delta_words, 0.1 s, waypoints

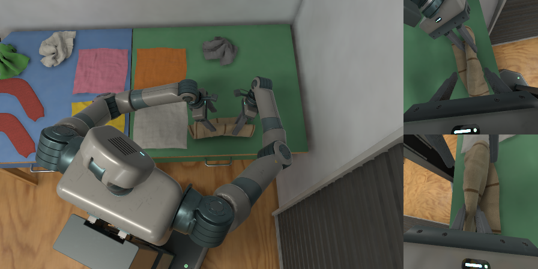R 163 1506 563, -36 82 -45, 4 50 87, 26. L 60 1433 584, 40 91 -9, -4 -8 -100, 83. Base. Camera 2357, 1 94 34, 100 -1 0

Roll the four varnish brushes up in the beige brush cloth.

R up 1 away 1 tipnear 4 close 4 L left 1 down 1 near 5 tipaway 5 B500501499
